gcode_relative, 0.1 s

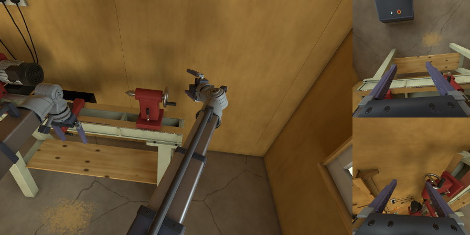R 886 -267 1198, 84 42 -34, -37 0 -93, 80. L 623 170 1040, 0 0 -100, 0 100 0, 80. Camera 190 -264 1678, 70 4 -71, 11 -99 5

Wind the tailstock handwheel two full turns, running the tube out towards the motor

T1 G91 G1 X-0.1 Y0.0 Z-10.3 A-0.1 B0.2 C0.0 S80.0
T2 G91 G1 X-0.3 Y0.2 Z-10.1
